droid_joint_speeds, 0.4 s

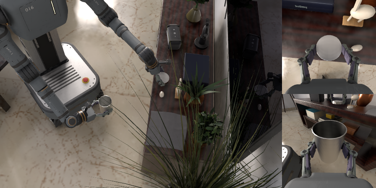R joints 18 -9 36 73 -73 56, 438 90 387, 3 96 -27, 100 -3 0, 68. L joints 4 24 90 4 -77 53, 510 430 452, 29 34 -89, 78 -62 1, 77. Torso joints 410. Camera 1077 -235 1810, -36 32 -88, 61 79 4

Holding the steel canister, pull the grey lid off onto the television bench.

[0.00, 0.00, 0.00, 0.00, 0.00, 0.00, 0.48, 0.01, -0.01, -0.03, -0.01, 0.03, 0.00, 0.44, 0.000]
